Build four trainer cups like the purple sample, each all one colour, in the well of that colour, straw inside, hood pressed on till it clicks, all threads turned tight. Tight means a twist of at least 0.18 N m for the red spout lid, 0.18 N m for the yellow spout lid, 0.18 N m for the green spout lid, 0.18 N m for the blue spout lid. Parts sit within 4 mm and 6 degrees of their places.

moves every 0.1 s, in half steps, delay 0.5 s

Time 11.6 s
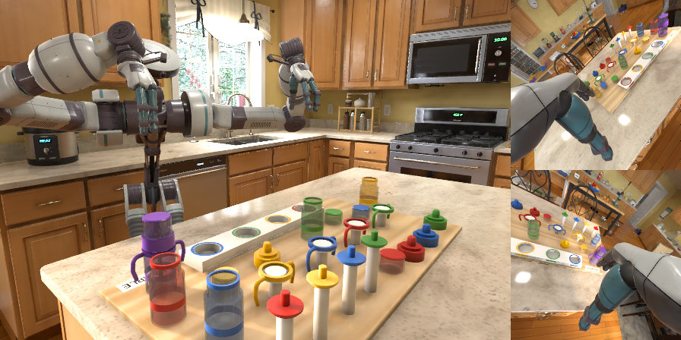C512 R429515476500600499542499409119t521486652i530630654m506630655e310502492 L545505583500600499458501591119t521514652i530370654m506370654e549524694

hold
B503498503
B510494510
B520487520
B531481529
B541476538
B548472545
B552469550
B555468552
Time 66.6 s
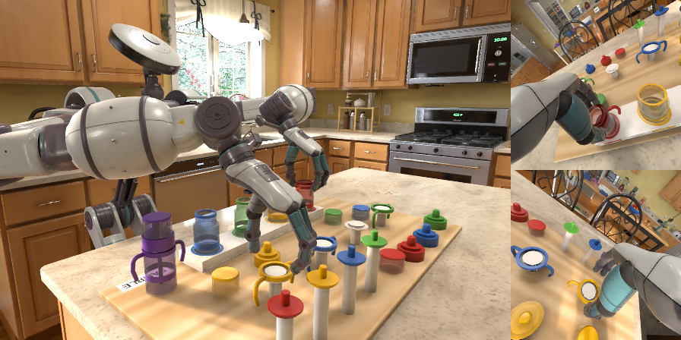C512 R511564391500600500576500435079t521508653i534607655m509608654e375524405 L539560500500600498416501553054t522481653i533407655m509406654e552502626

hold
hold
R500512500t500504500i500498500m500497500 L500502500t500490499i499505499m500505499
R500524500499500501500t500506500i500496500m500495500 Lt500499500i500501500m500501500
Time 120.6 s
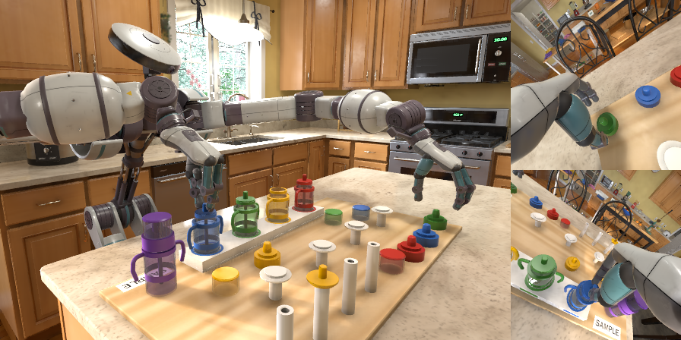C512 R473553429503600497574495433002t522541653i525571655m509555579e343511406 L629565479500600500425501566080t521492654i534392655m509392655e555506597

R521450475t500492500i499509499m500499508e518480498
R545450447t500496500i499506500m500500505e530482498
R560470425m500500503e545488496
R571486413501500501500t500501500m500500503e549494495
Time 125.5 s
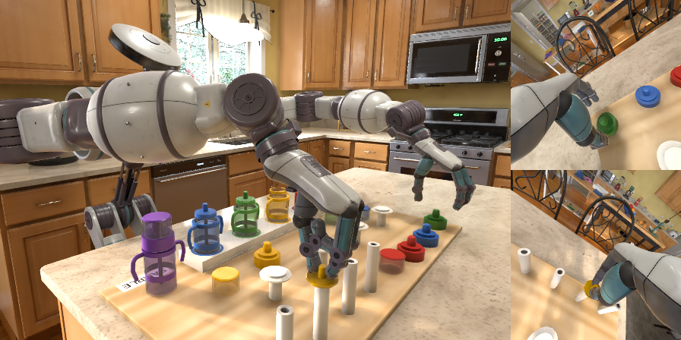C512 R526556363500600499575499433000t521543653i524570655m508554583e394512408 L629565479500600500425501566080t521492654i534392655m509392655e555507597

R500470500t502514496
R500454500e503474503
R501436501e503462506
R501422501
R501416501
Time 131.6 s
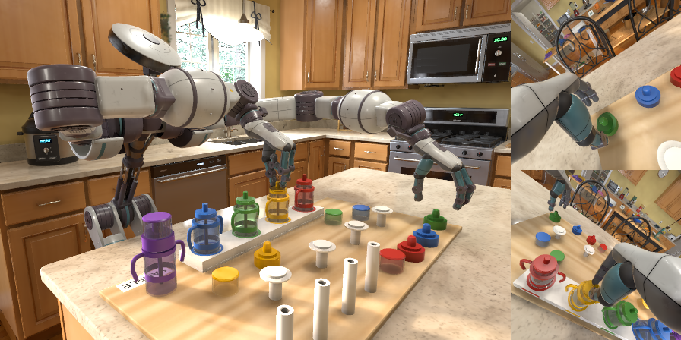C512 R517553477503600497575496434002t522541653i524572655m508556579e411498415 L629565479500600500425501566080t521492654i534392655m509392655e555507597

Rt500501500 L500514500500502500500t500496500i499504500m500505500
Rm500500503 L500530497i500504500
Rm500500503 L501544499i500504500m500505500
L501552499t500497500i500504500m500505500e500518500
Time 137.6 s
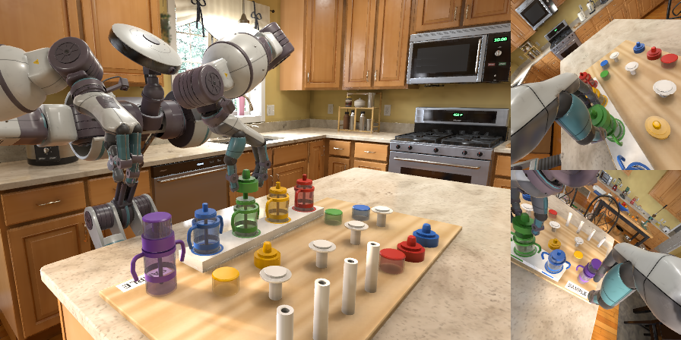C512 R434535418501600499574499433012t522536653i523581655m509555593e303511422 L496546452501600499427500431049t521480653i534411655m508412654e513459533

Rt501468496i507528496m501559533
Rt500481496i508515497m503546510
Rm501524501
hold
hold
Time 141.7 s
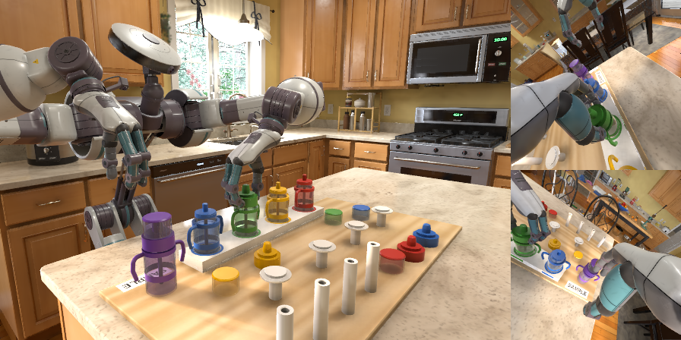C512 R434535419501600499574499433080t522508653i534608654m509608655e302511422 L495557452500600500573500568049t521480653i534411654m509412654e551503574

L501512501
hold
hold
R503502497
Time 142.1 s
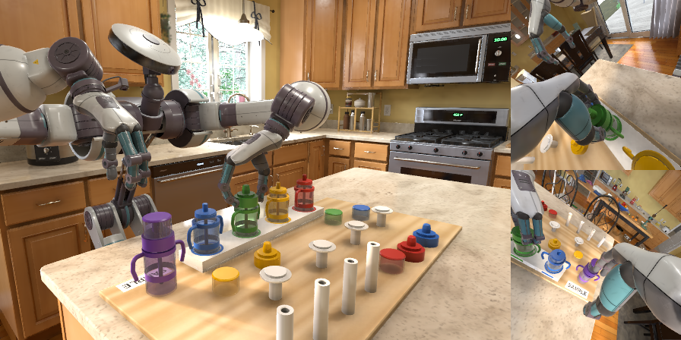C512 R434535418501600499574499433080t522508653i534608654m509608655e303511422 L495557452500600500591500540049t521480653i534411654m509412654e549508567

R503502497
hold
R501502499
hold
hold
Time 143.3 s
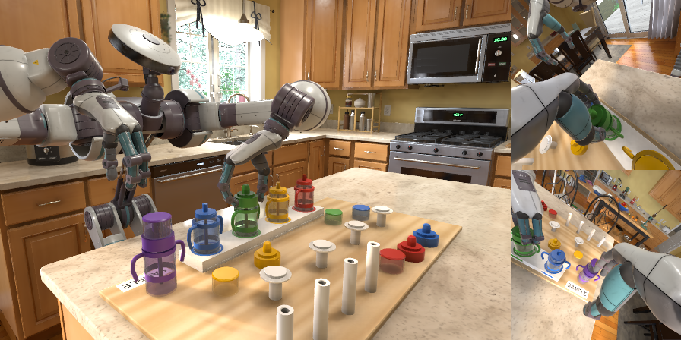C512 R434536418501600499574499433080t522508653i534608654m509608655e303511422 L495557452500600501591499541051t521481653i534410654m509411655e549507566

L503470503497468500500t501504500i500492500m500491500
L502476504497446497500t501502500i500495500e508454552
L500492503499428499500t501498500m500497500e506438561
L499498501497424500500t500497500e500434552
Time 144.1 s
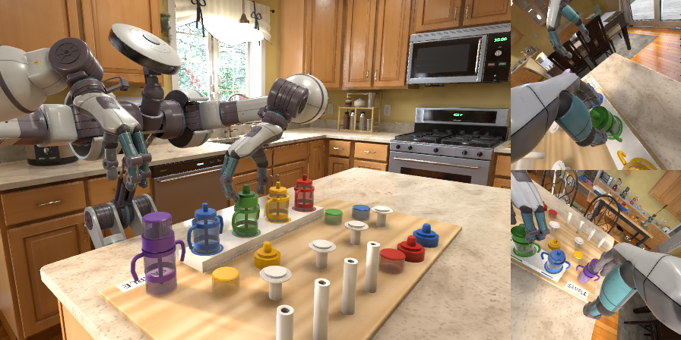C512 R434536418501600500574499433080t522508653i534608654m509608655e303511422 L496552453501600500569499573064t521485653i534402655m509401655e551498576

L497500500499436499500e493480493
L500500500499434499500e505528483
L503502500499426499500e502532466
L501502499499418499500
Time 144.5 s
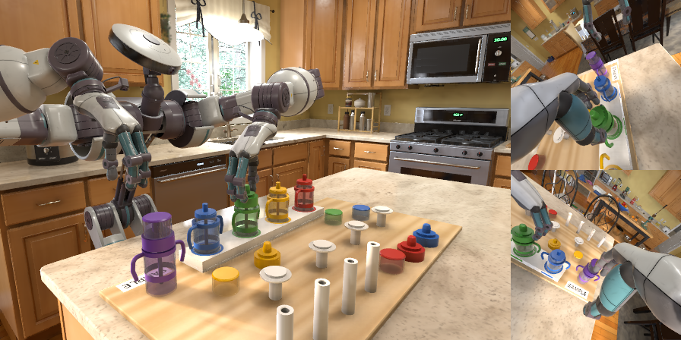C512 R434536418501600500574499433080t522508653i534608654m509608655e303511422 L496552453500600500525500597061t522483653i534402655m509401655e548484582

L497498497500410497500e470466427
L496498499503402497500
L497498497503396497500e449458397
L500502497503394497500
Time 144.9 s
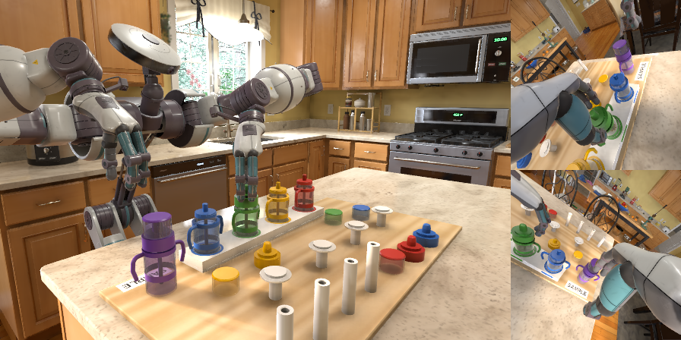C512 R434536418501600499574499433080t522508653i534608654m509608655e303511422 L496552453499600499483501599061t522483653i534402655m509401655e548483580

L500500497503396497500e442480392
L499502499503396497500e432466400
L500500500506396497500e428460410
L497498500506396497500e423454418
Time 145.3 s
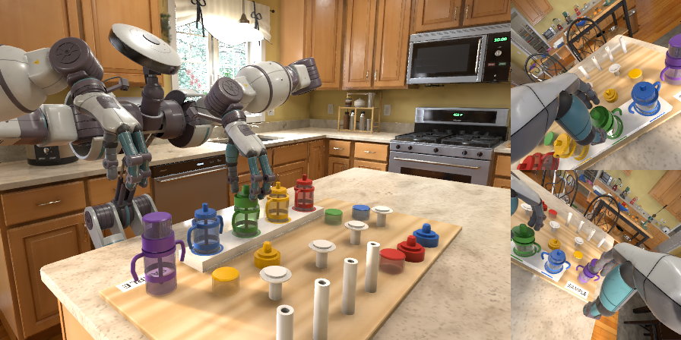C512 R434536418501600499574499433080t522508653i534608654m509608655e303511422 L495552453499600498418500558061t522483653i534402655m509401655e541478562

L497500500504404498500e430460434
L499498499504416498500e434456448
L500500500503442500500e447460466
L500498500503474500500
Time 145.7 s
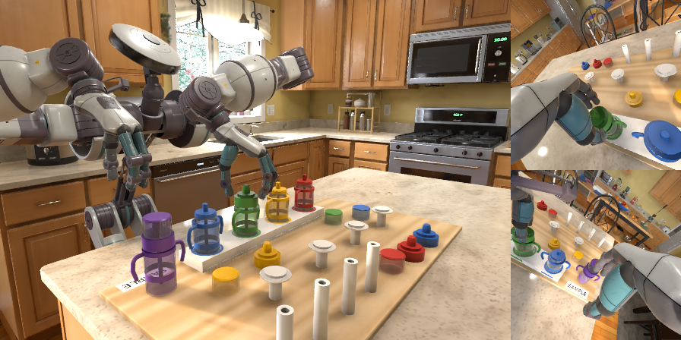C512 R434536418501600499574499433080t522508653i534608654m509608655e303511422 L496552453499600497401499485061t522483653i534402655m509401655e529472543

hold
hold
hold
L501510501t500496500i500504500m500504500
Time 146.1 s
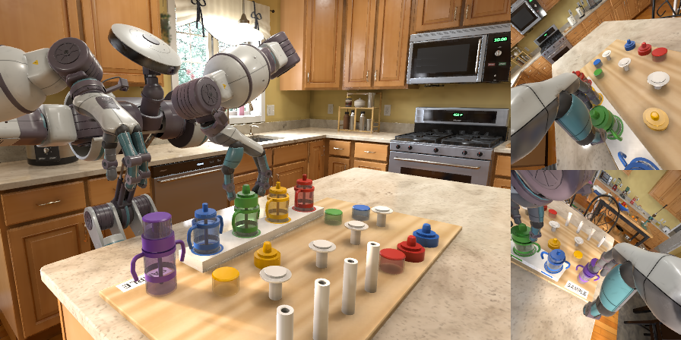C512 R434536418501600499574499433080t522508653i534608654m509608655e303511422 L495552452500600498427499432061t522483653i534402655m509401655e516463533

L501518501t500495500i500505500m500505500
L501516501i500505500m500505500
L501508501t500501500i500505500m500505500
Li499500500m500501500
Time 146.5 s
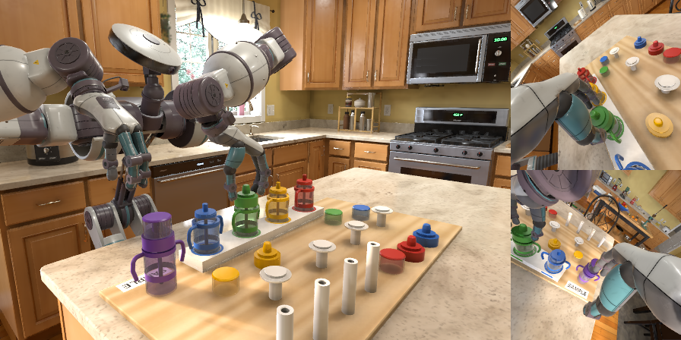C512 R434536418501600499574499433080t522508653i534608654m509608655e303511422 L495552453500600499428499430061t522483653i534402655m509401655e515463532

L500502500500502500500t501487498i499505499m500505498
L500506500500516500500t502472495i499511498m500510497
L500508500500536500500t503462491i498517497m500516495
L500508500500564500500e515484531
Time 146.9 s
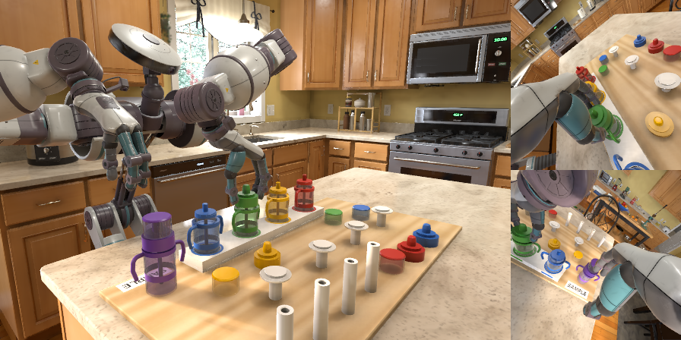C512 R434536418501600499574499433080t522508653i534608654m509608655e303511422 L496555453500600499428499430053t522480653i534407655m509407655e515464532

L501510501499590499500t502464491i498519496m500517495e525480549
L501512501497604500500e553506567
L501512501499606501500e574530582
L503514503499604501500e571530587
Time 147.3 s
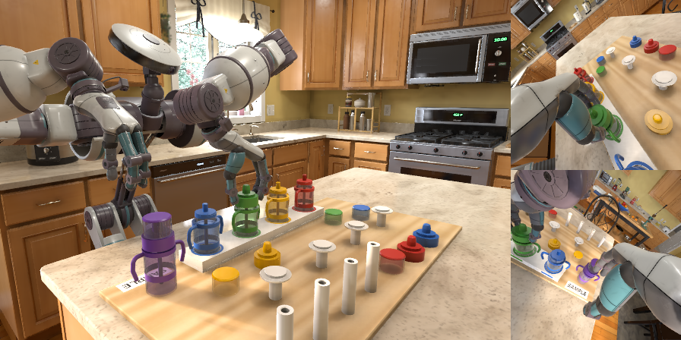C512 R434536418501600500574499433080t522508653i534608654m509608655e303511422 L496555453500600499420500440049t522478653i534408654m509408654e516464533

L501514501499604501500e565524595
L499512501499606501500e562530600
L500512503499606501500e561540602
L503514503499598501500e553544592
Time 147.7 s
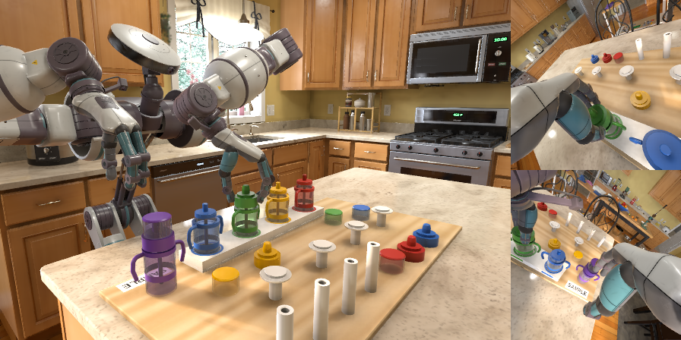C512 R434536418501600500574499433080t522508653i534608654m509608655e303511422 L496555453501600499400501496049t521477653i534408654m509408654e522462542

L503514503499592501500e544544581
L500512503500582503500e536542564
L501512501499572504500e527538547
L501514501499566504500
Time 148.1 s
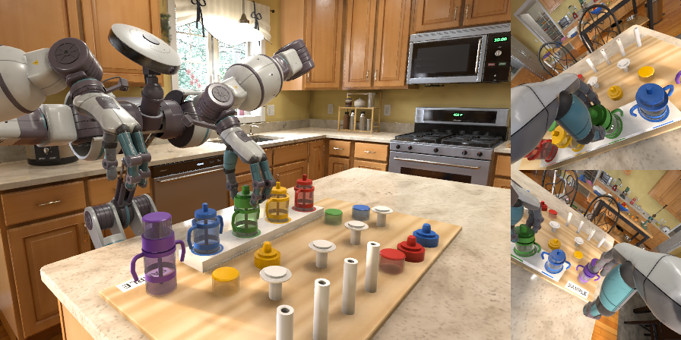C512 R434536418501600500574499433080t522508653i534608654m509608655e303511422 L496555453501600500432501574049t521477653i534408654m509408654e538468566

L501512501500564503500
L501512501500562503500
L503512500500562503500e527588504
L504512501501562501500e525598494
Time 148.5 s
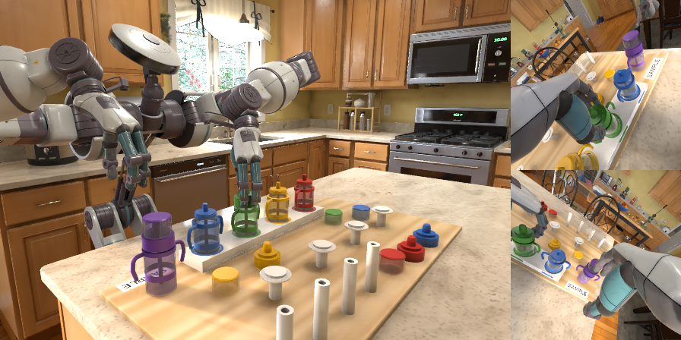C512 R434536418501600499574499433080t522508653i534608654m509608655e303511422 L496556453502600499486501599049t521477653i534408654m509408654e545475579

L503512503501566501500e516590480
L501514501501570501500e509574470
L501514501501572501500t505464491m499518495e502568458
L503512500503574500500e496562446
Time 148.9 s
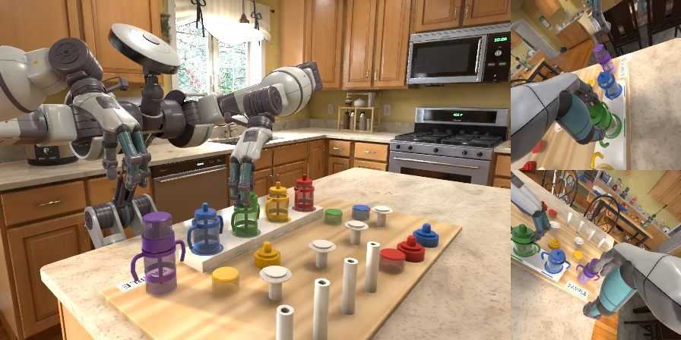C512 R434536418501600499574499433080t522508653i534608654m509608655e303511422 L496556453501600498532501595049t520477653i534408654m509408654e549486582

L503512500503568500500e490546441
L503512500503544503500e492526462
L501512501e495512479
hold
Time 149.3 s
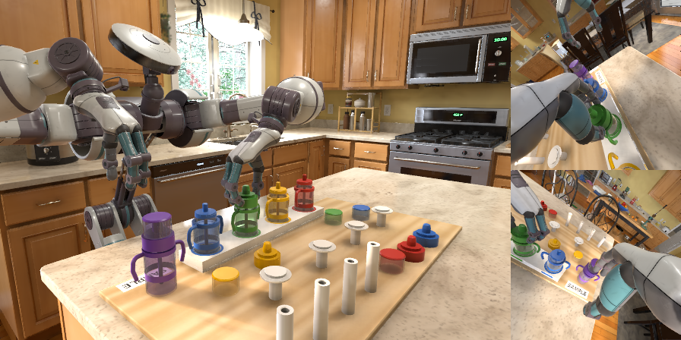C512 R434536418501600499574499433080t522508653i534608654m509608655e303511422 L496556453501600498573501568049t520477653i534408654m509408654e551502576

L500512503501500499500
hold
hold
L501506501501498501500t503473494i498514497m500513496
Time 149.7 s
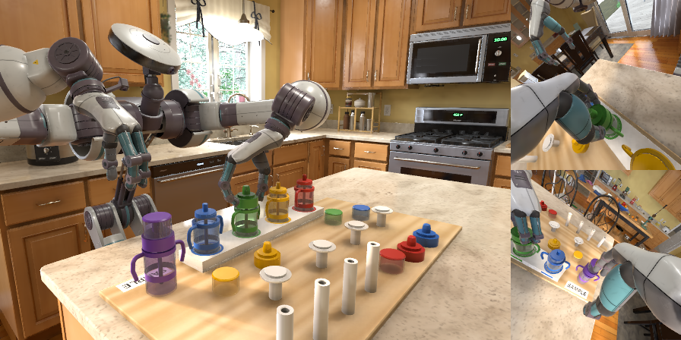C512 R434536418501600499574499433080t522508653i534608654m509608655e303511422 L496556453500600498591501540049t521477653i534408654m508408654e550508568

L501502501501496501500t501491499i499505499m500505499
Lt500501500i500499500m500500501
L501504501m500499500
L501502501
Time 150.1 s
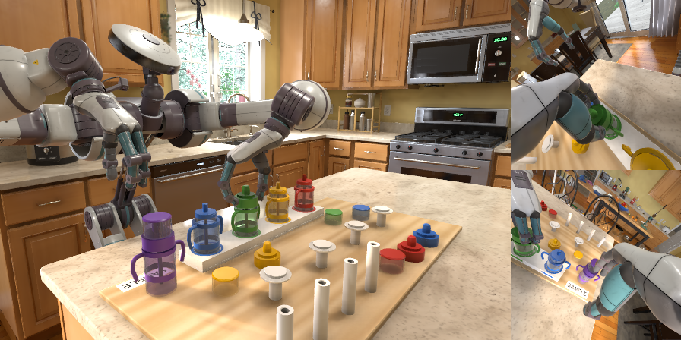C512 R434536418501600499574499433080t522508653i534608654m509608655e303511422 L496556453501600498591500540049t521477653i534408654m508408654e550508568

L501498501501498499500t501500500i500499500m500499499
L501488501501484499500t500502500i500497500m500498500
L500480500500466500500t500505500i500495500m500495500
L500482500500444500500t500504500m501495500e507454548
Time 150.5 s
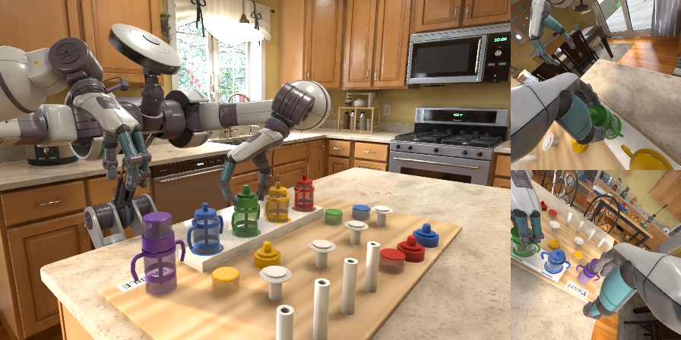C512 R434536418501600499574499433080t522508653i534608654m509608655e303511422 L496556453500600499591500542053t521479653i534406654m508406654e550508569

L499492501500430500500t500502500i500499500m501497500e504440554
L499496501497426500500t500499500m501500500e500434552
L499500501497428500500
L500500500497432500500
L499498499497434500500e483426517
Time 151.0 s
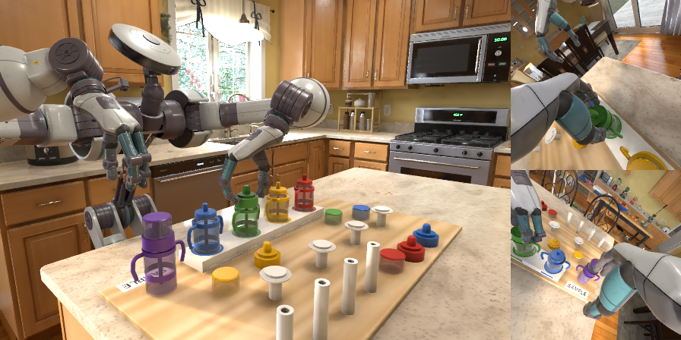C512 R434536418501600500574499433080t522508653i534608654m509608655e303511422 L496554453501600500582500557060t521482653i534402654m508402654e551502574

L500500500499436501500
L500498500499436499500e493482493
L499500499499434499500e505530480
L500502497499426499500e503530467
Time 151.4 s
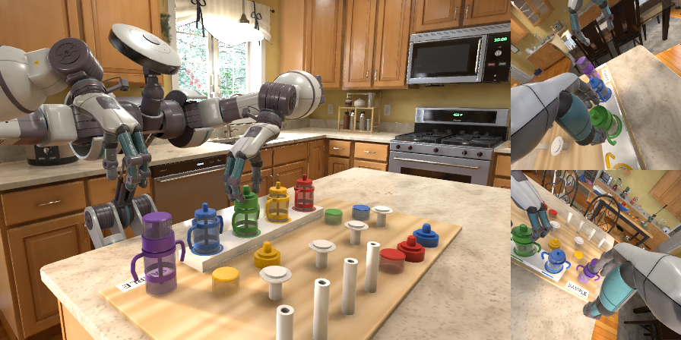C512 R434536418501600500574499433080t522508653i534608654m509608655e303511422 L496553453501600500542500591061t521482653i534402654m509401654e549488582

L501500499499418499500
L499500499501410499500
L497498497501402499500e460460409
L497500497503396497500
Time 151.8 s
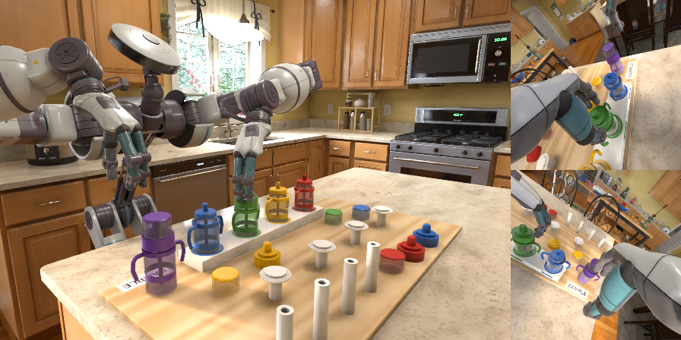C512 R434536418501600500574499433080t522508653i534608654m509608655e303511422 L496553453500600499496501600061t521482653i534402654m509401654e548484581

L499500499503394497500e444464391
L499502499503396497500
L500500497504396496500e430456400
L499500499506396497500e428460407
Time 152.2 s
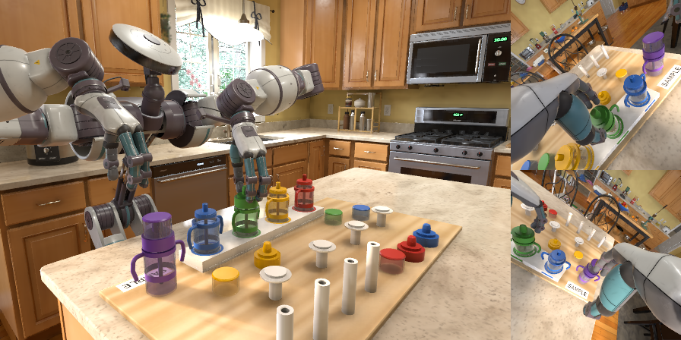C512 R434536418501600499574499433080t522508653i534608654m509608655e303511422 L496553453498600499438500579061t521482653i534402654m509401654e544481568

L499496499504396498500e427458420
L499500499504404498500e430458434
L500498500504416498500e432454447
L500498500504442498500e448464464
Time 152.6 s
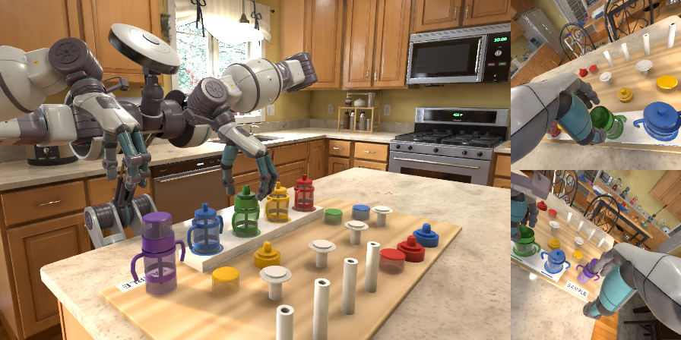C512 R434536418501600499574499433080t522508653i534608654m509608655e303511422 L496553453499600497401499514061t521482653i534402654m509401654e532475548

L500498500501474499500
hold
hold
L500502500
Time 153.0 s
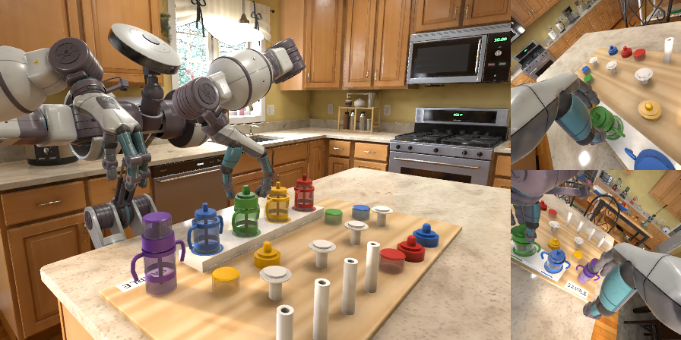C512 R434536418501600499574499433080t522508653i534608654m509608655e303511422 L496553453500600498417499445061t521482653i534402654m509401654e519466535

L499512499t500496500i499504500m500503500
L498520496t500495500i499505500m500505500
L500516497t501500500i500505500
L500508500t500502500i500501500m500505500
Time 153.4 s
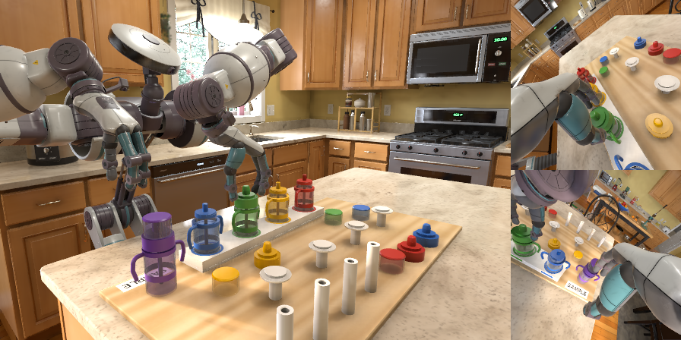C512 R434536418501600499574499433080t522508653i534608654m509608655e303511422 L496553453501600498428499430061t521482653i534402654m509401654e516463533

Lt501494500i500502500m500502500
L500502500500502500500t501478497i499509499m500507498
L499504499500516500500t502466492i499515497m499513496
L500508500500534500500t503464490i498517496m499516495e505490513
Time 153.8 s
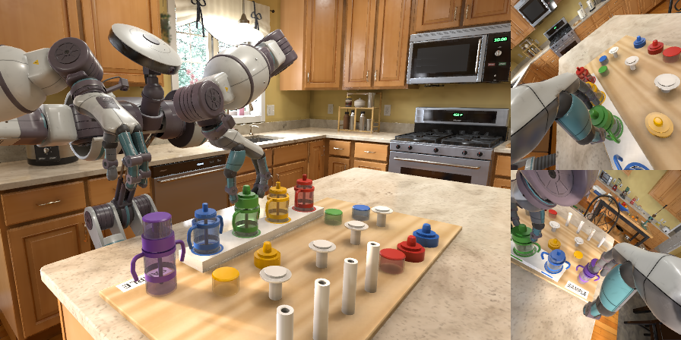C512 R434536418501600499574499433080t522508653i534608654m509608655e303511422 L496555452501600499428500431054t521480653i533406655m509405654e516465532

L501508501500562500500t503463490i498519496m499518495e513482529
L501510501500586500500e527482547
L500510503500598500500e545496563
L501512501499602501500e568526576
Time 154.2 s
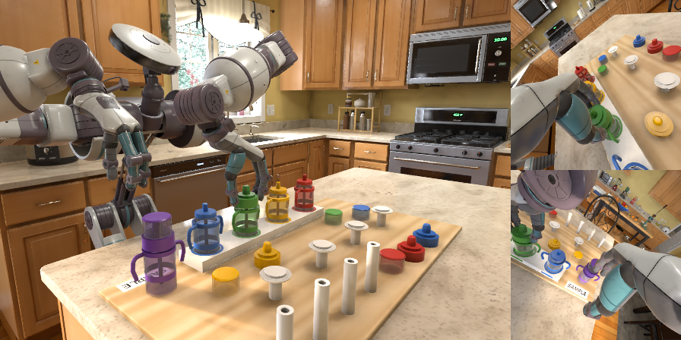C512 R434536418501600499574499433080t522508653i534608654m509608655e303511422 L496556452501600499427500432051t521478653i534407655m509407654e516465532

L501512501499602501500e573532586
L503512503499600501500e567530592
L501512501499600501500e562530595
L501512501499600501500e560536599
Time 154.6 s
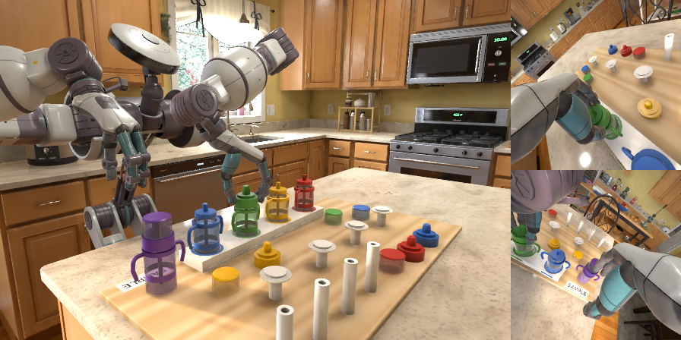C512 R434536418501600500574499433080t522508653i534608654m509608655e303511422 L495556452501600499403501475049t521477653i534408654m509407654e521462541

L503514503499600501500e555540596
L503516503499596501500e547544587
L504516501497586503500e539542573
L503516500499576504500
